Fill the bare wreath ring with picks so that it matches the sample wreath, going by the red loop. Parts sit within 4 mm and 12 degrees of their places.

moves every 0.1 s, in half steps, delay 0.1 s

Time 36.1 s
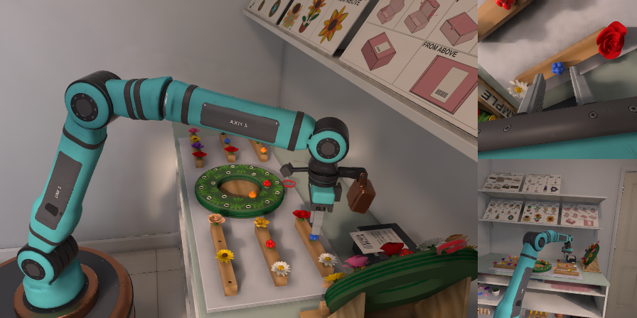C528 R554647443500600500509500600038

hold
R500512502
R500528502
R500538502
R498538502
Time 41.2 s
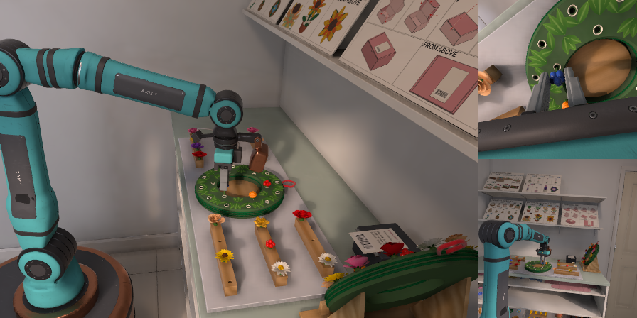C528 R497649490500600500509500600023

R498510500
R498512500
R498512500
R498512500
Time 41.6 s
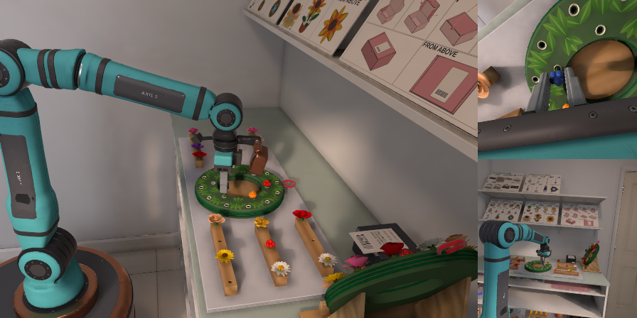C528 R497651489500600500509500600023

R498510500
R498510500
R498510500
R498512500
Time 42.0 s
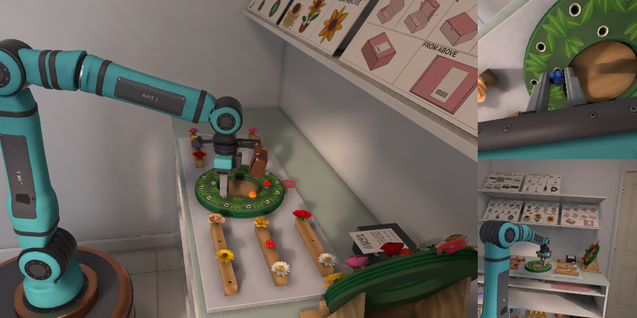C528 R497654489500600500509500600023

R498512500
hold
hold
hold
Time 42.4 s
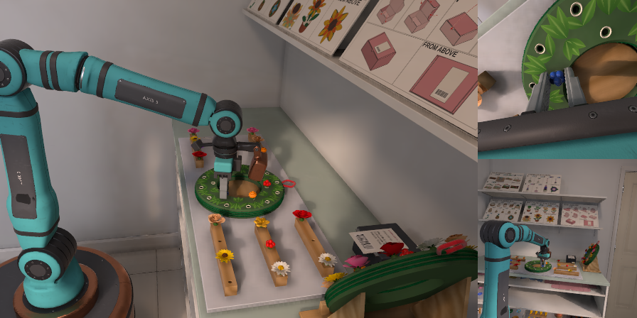C528 R497656489500600500509500600023

R498500500500500500510
R498500500500500500508
R498496500
R498480500
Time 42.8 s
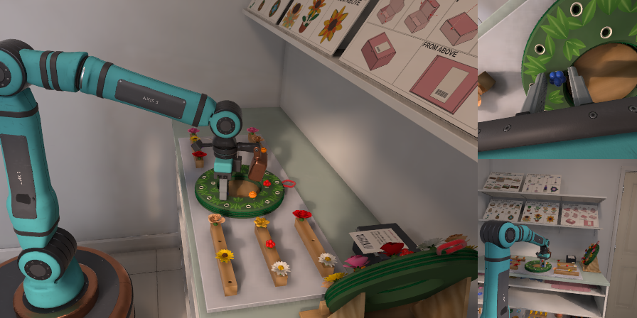C528 R497656489500600500509500600031

R500462498
R508452481
R518450460500500500506
R534464431
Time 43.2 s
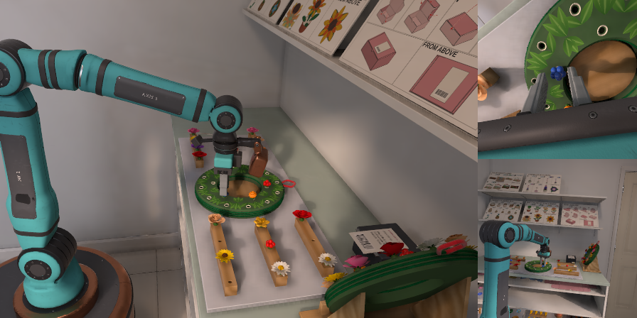C528 R497651489500600500509500600031

R548478409
R555492395
R556496390
R556498390
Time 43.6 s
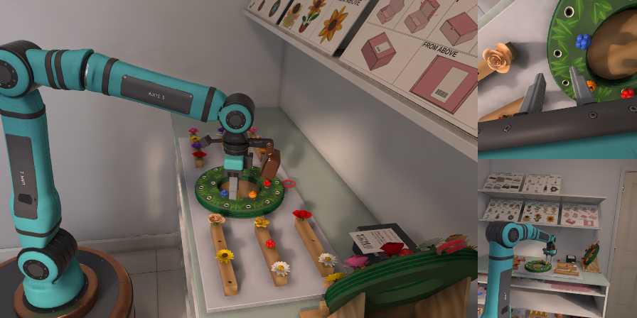C528 R505647474500600500509500600037

R556498390
R558498390
R557498392
R551498401
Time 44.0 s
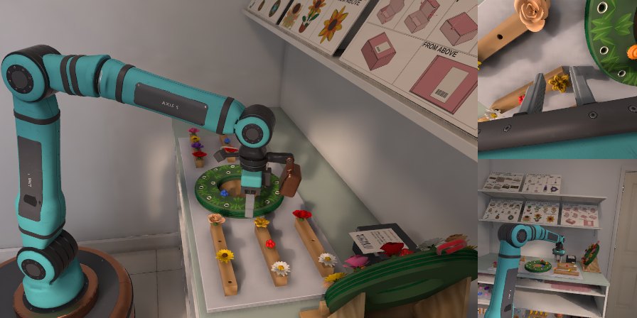C528 R516646455500600500509500600037

R543500416
R534502435
R524502454
R514500473
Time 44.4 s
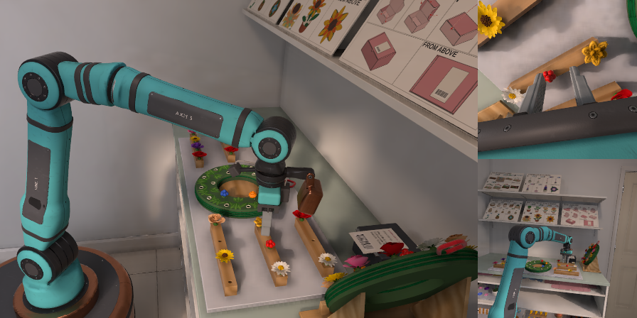C528 R524647439500600500509500600037

R505498488
hold
hold
hold
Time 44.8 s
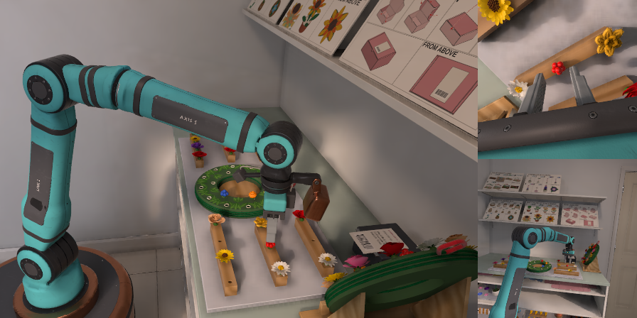C528 R526647435500600500509500600037

hold
hold
R498498504
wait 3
R498512502
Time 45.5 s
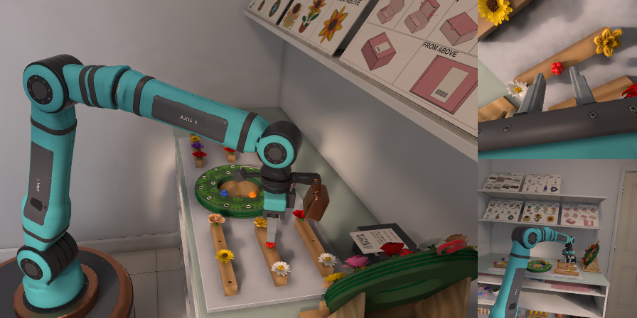C528 R526647435500600500509500600037

R500526502
R500538502
R500536502
R498526502
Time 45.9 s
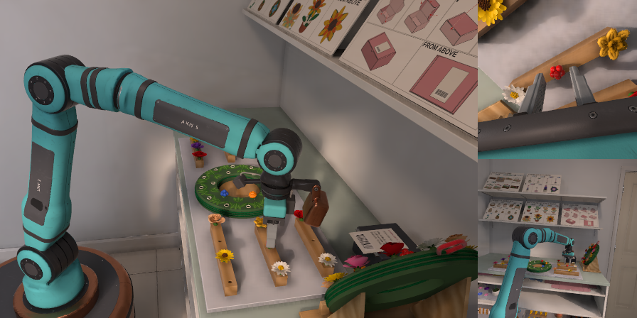C528 R527652435500600500509500600037

R498516502
R498506502
R498502502500500498480
hold
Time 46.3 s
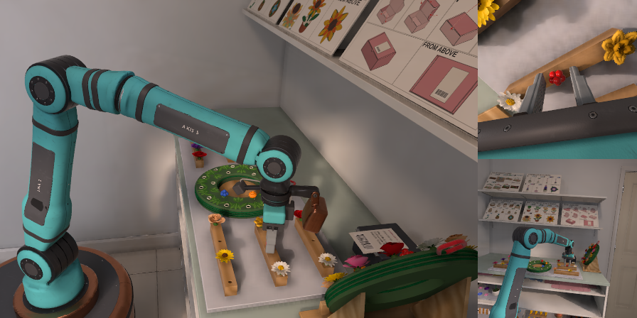C528 R526656435500600500509500600034

hold
R498500502
R498500502500500500493
R498498502500500500504
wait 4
R498480502
R496458502
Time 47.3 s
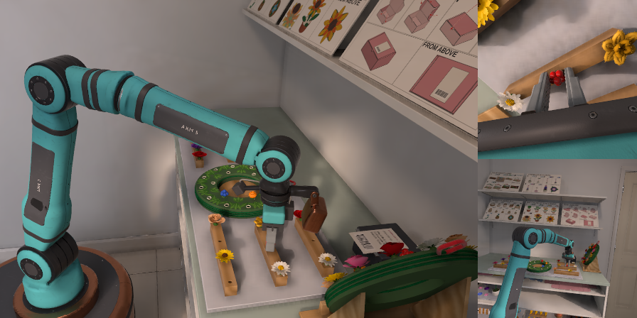C528 R526656435500600500509500600023

R491432513
R484422528
R469434559
R454454589
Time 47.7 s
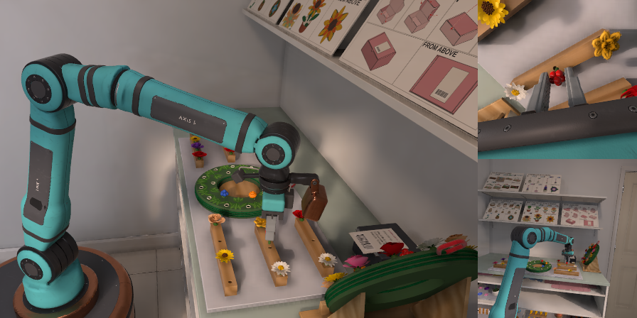C528 R525647437500600500509500600023

R442474610
R436486618
R436494618
R436498618
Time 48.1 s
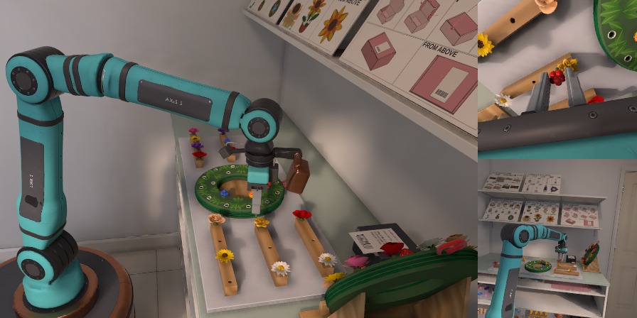C528 R516641454501600499509501600023

R436498618
R437498620
R437498620
R437498620
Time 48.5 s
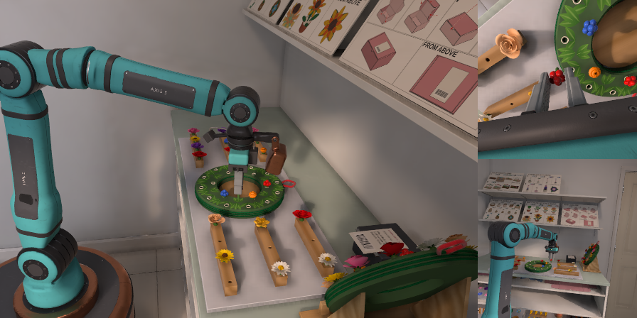C528 R505641475501600499509501600023

R436500618
R436504614
R443516600
R455530580
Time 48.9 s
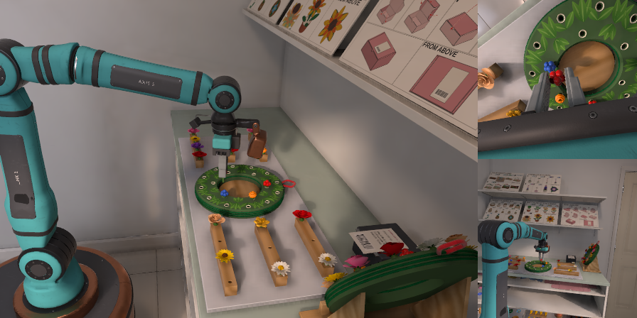C528 R494641496501600499509501600023

R471540553
R485540529
R493526513
hold
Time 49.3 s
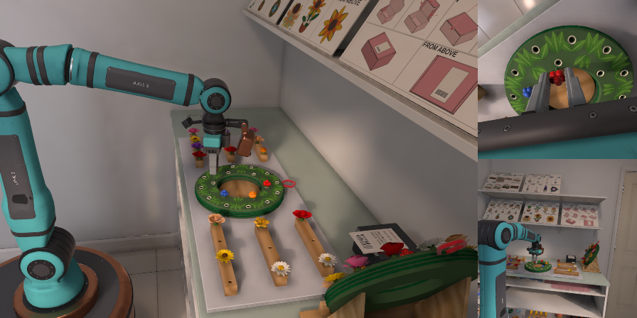C528 R488647508500600500509500600023

R498502500
hold
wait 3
R498498498
R500498496
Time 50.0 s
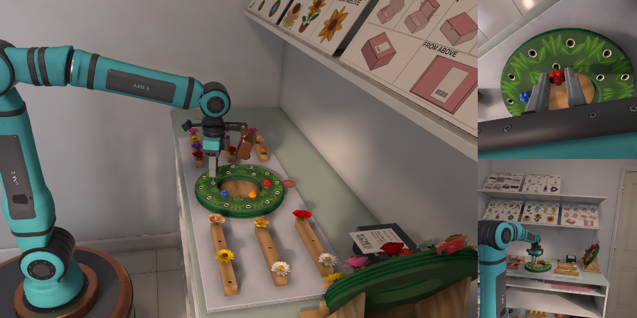C528 R488649508500600500509500600023

hold
hold
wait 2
R494500501
R492502501
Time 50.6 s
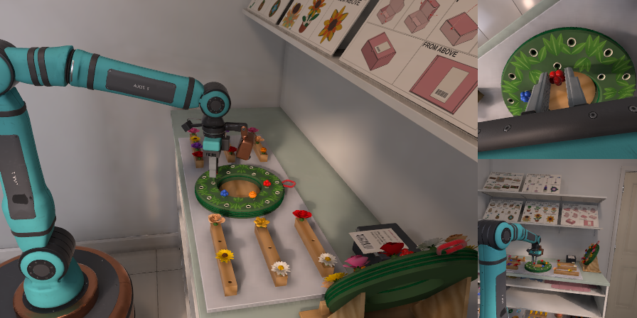C528 R488649508500600500509500600023

R494506501
R496508500
R498510500
R498512500
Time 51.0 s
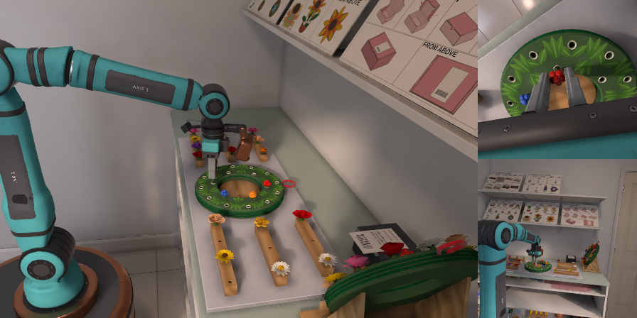C528 R488651508500600500509500600023

R498512500
R498512500
R498512500
R498512498
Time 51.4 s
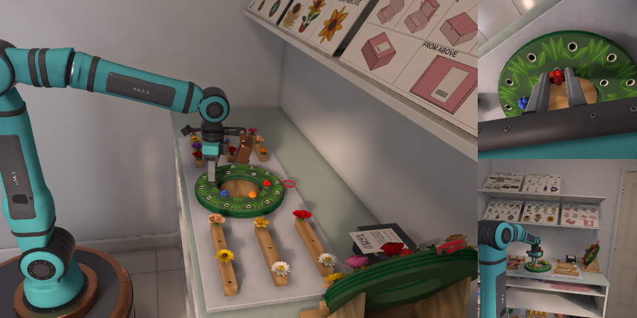C528 R488653508500600500509500600023

R498512498
R498512498
R498508500
hold
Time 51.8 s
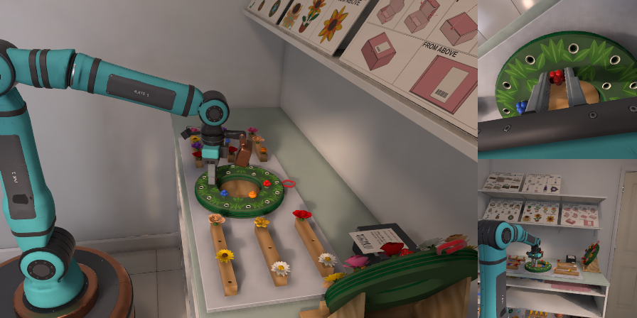C528 R488656508500600500509500600023

hold
R498500500500500500510
R498500500500500500508
hold
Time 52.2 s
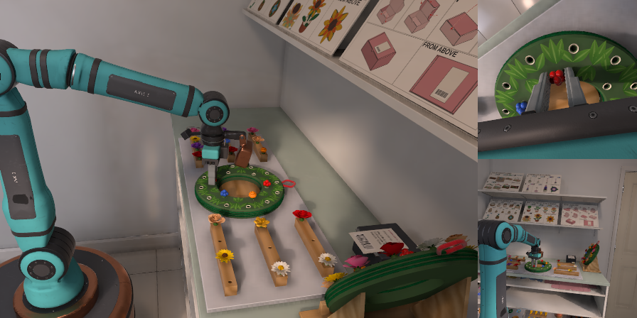C528 R488656508500600500509500600031

hold
R498490500
R498474500
R499458508
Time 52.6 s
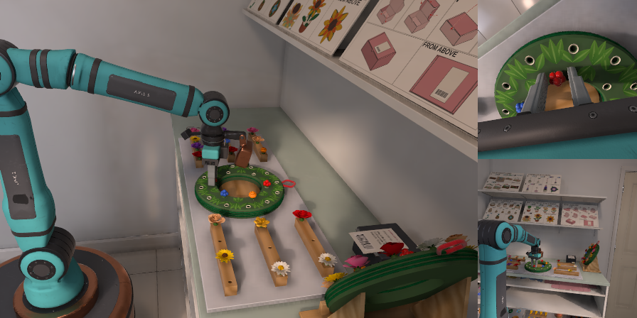C528 R488655508500600500509500600031

R503450528
R505454556500500500506
R510468585
R512484607
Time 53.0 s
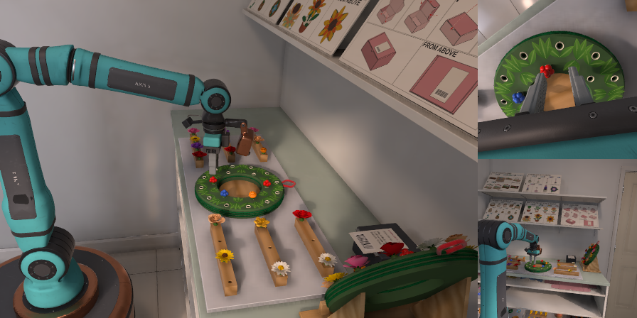C528 R488648514500600500509500600037

R513494619
R513498621
R513498623
R513498623
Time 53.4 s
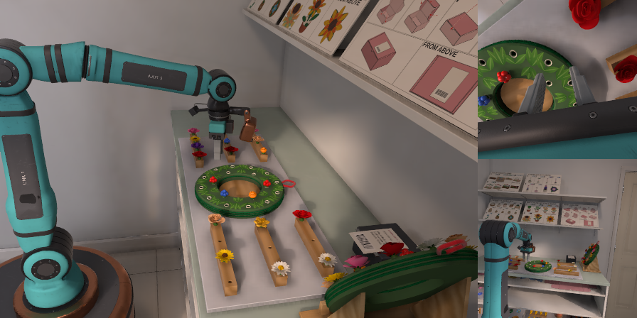C528 R491646535500600499509501600037

R513498623
R513498621
R513498621
R512498615
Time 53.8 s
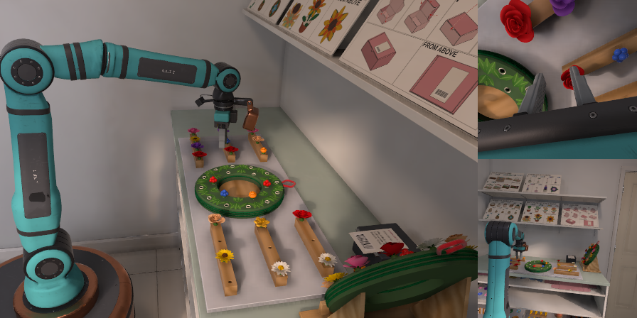C528 R494646557500600499509501600037

R511500603
R510500585
R508502566
R504502544
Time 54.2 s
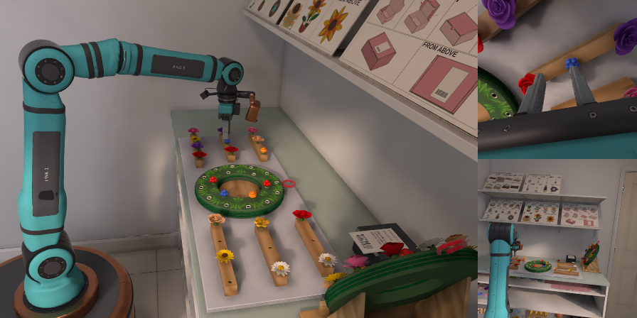C528 R496647575500600499509501600037

R502500524
hold
hold
R498498498
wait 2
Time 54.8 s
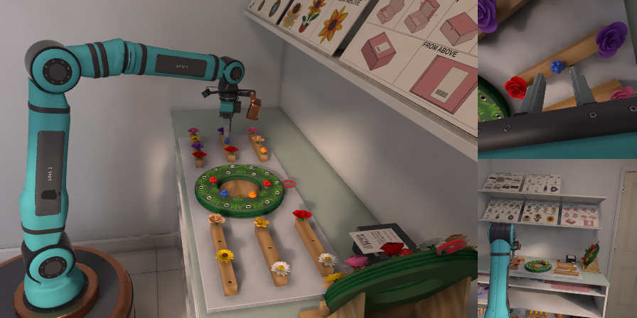C528 R497647579500600500509500600037

hold
R498496496
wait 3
R498514498
R496528498
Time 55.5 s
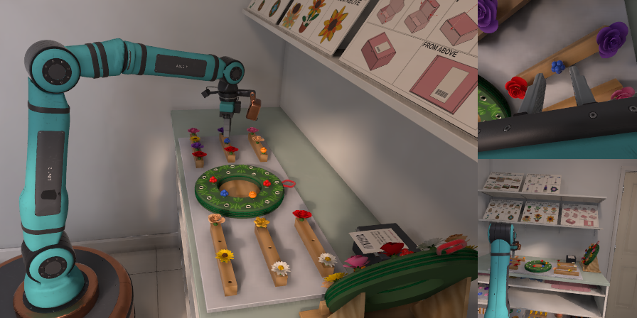C528 R497647579500600500509500600037

R496538500
R498536500
R498528498
R498516498
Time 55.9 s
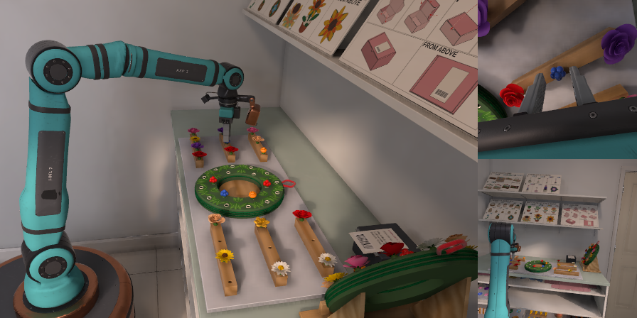C528 R496653579500600500509500600037

R498506498
R498502498500500500480
hold
hold
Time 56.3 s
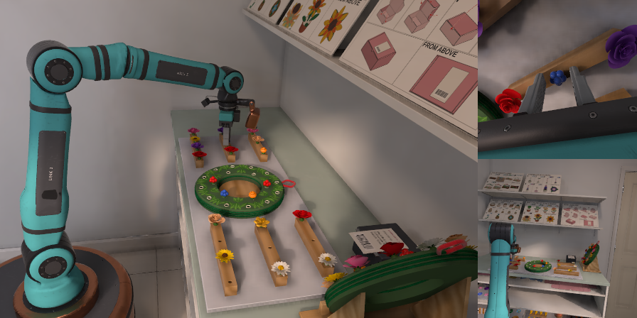C528 R496656579500600500509500600029

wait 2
R500498498500500500493
R500498498500500500504
hold
R498498498
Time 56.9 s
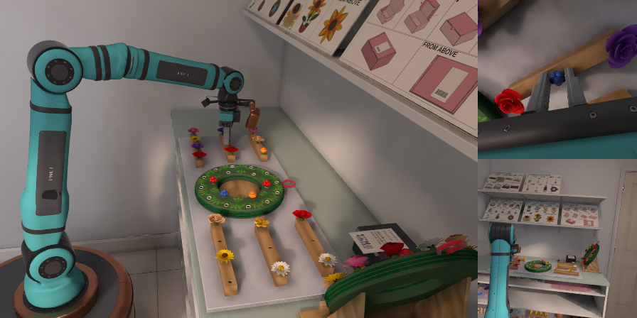C528 R496656579500600500509500600023

hold
R498488498
R498470498
R497448492
R498428482
R500428458
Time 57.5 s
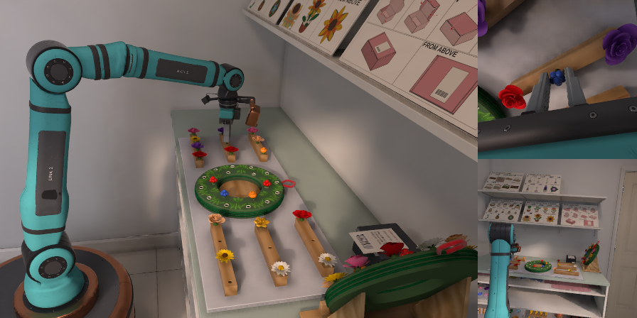C528 R496652579500600500509500600023

R503440423
R504462393
R505480377
R505492373
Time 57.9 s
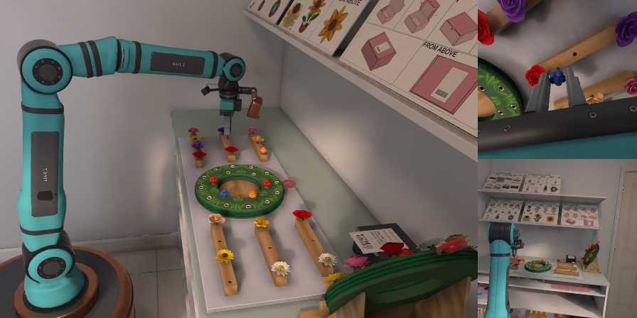C528 R497642568500600500509500600023

R505496373
R504500371
R504502371
R505512381
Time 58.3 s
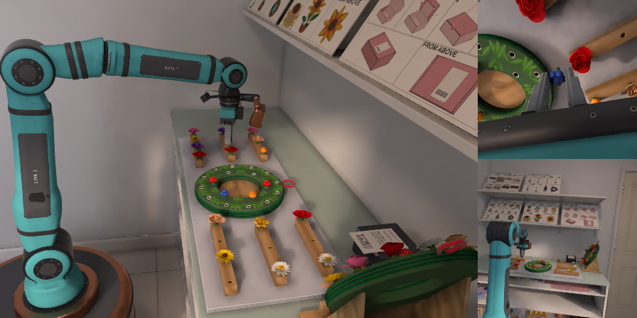C528 R498641546500600500509500600023

R503522399
R501534428
R500540458
R500534480
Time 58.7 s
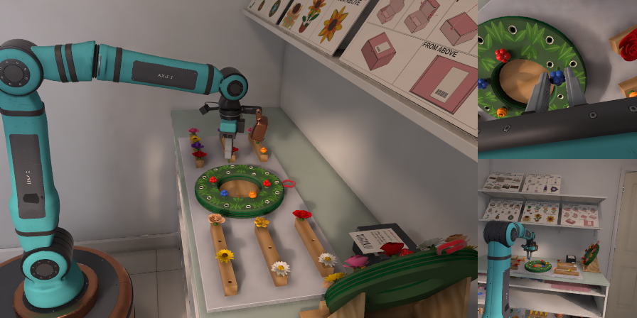C528 R499644527500600500509500600023

hold
hold
hold
hold
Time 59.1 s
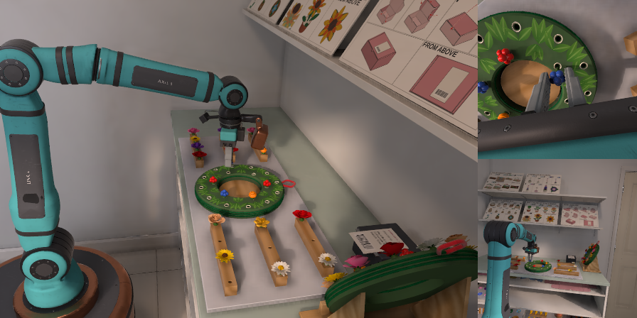C528 R499649525500600500509500600023

hold
hold
R498498500
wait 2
R498500498
R496502498
R496504498
R496506498
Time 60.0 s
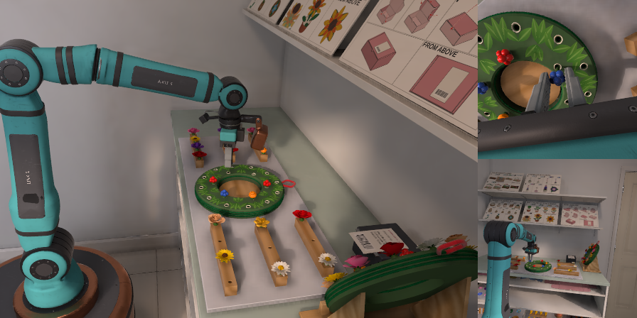C528 R499650525500600500509500600023

R498510498
R498512498
R498512500
R498512500
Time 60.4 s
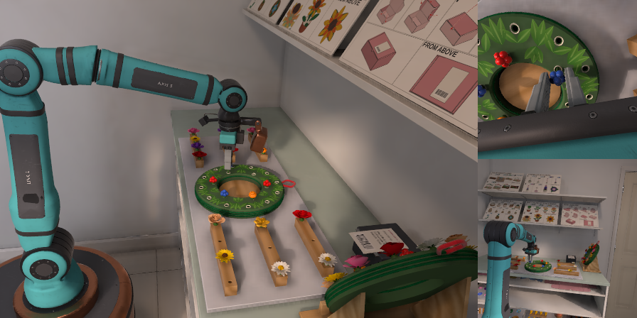C528 R499652525500600500509500600023

R498512500
R498512498
R498510498
R498510500
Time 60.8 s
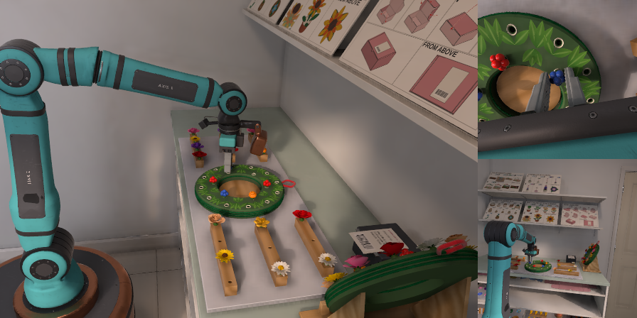C528 R499654525500600500509500600023

R498510500
hold
hold
R498500498500500500510
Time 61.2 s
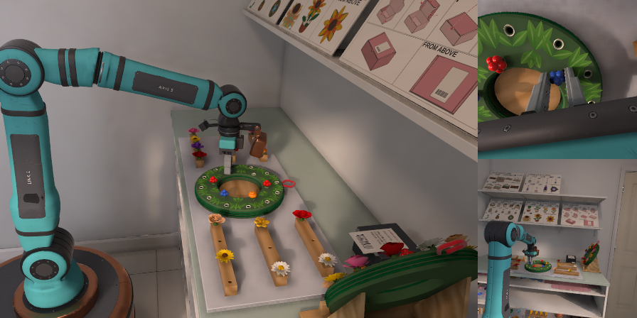C528 R499656525500600500509500600023

R498500498500500500508
hold
R498484500
R498466500
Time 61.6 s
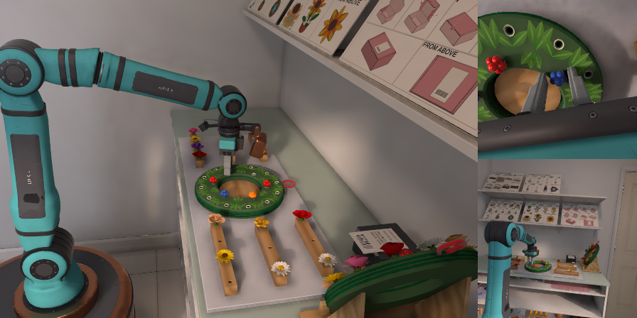C528 R499656525500600500509500600031

R507452511
R521448528500500500504
R541460553
R559476575
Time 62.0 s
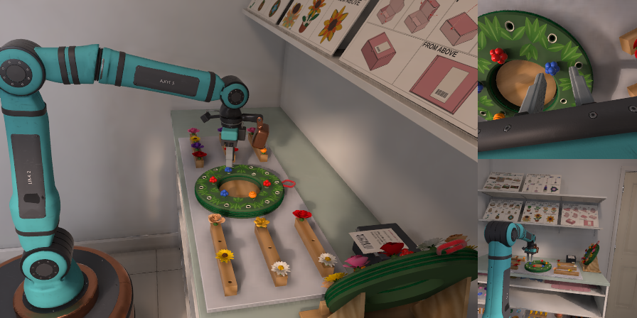C528 R501648528500600499509501600035

R568490588
R573496594
R573498594
R573498594
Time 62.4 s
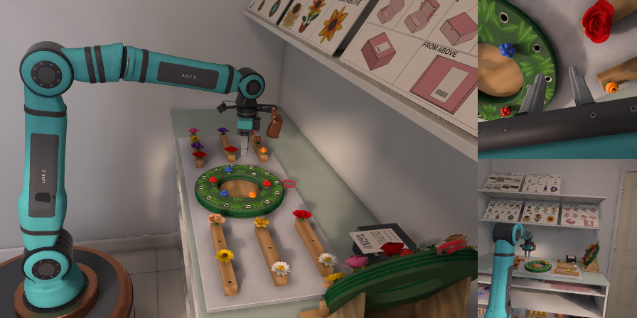C528 R514647543500600499509501600035

R566498586
R557500575
R546500560
R534502543
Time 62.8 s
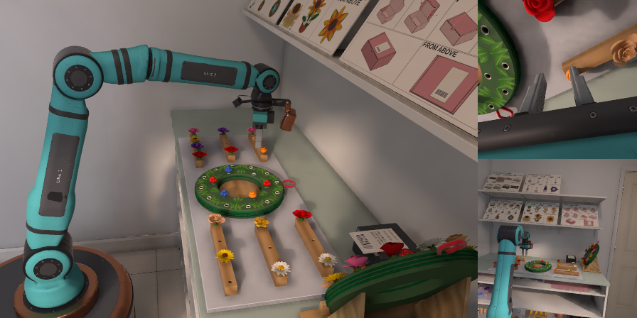C528 R525647558500600499509501600035

R520500526
hold
hold
hold
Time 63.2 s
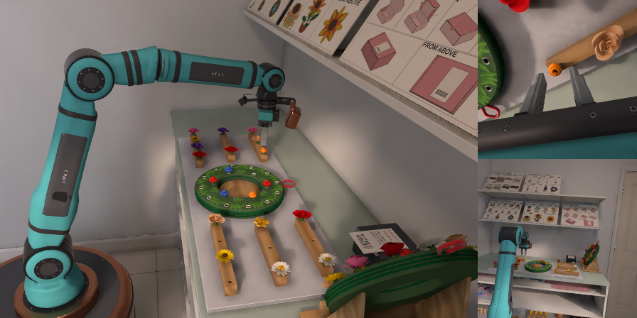C528 R529647563500600499509501600035

hold
R500498500
hold
R500502498
R499514492
R501528488
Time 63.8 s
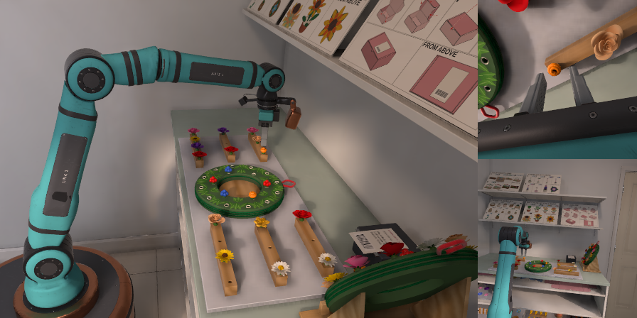C528 R529648563500600499509501600035

R501536490
R499536494
R498526498
R498514498
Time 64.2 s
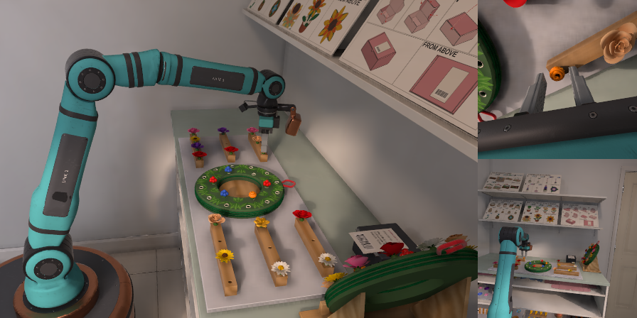C528 R530654562500600499509501600035

hold
R498500498502500500481
R498500498
hold
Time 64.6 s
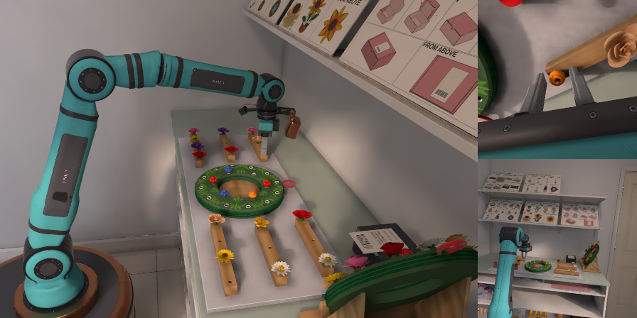C528 R530656562500600500509500600030

hold
hold
R498498498500500500493
hold
R498498498500500500504
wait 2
R498482498
R498462498
